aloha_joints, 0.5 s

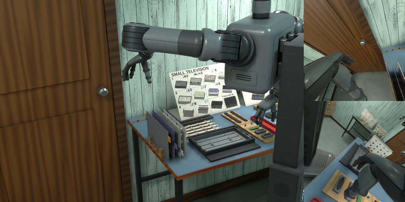R joints -59 39 12 116 88 -55 -95, 130 -389 104, 2 -1 -100, 48 87 0, 73, tips 17 2 124, 28 91 125, 6 92 125, -13 40 67. L joints 88 57 -85 100 -117 63 -109, 586 62 403, 0 0 -100, -100 0 0, 96, tips 17 13 122, 29 -106 123, 6 -107 125, -18 -107 121. Torso joints 867. Base. Camera -432 1310 968, 56 -73 -39, -81 -59 -5
[1.539, 0.990, -1.482, 1.738, -2.050, 1.104, -1.898, 1.00, 0.017, 0.013, 0.122, 0.029, -0.106, 0.123, 0.006, -0.107, 0.125, -0.018, -0.107, 0.121, -1.035, 0.689, 0.203, 2.032, 1.542, -0.961, -1.660, 0.76, 0.017, 0.002, 0.124, 0.028, 0.091, 0.125, 0.006, 0.092, 0.125, -0.013, 0.040, 0.067, 0.867, 0.000, 0.000, 0.000]

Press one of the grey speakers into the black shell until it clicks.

[1.540, 0.991, -1.482, 1.738, -2.049, 1.105, -1.899, 1.00, 0.017, 0.013, 0.122, 0.029, -0.106, 0.123, 0.006, -0.107, 0.125, -0.018, -0.107, 0.121, -1.060, 0.713, 0.191, 2.016, 1.579, -0.943, -1.682, 0.76, 0.017, 0.002, 0.124, 0.028, 0.091, 0.125, 0.006, 0.092, 0.125, -0.013, 0.040, 0.067, 0.866, 0.000, 0.000, 0.000]
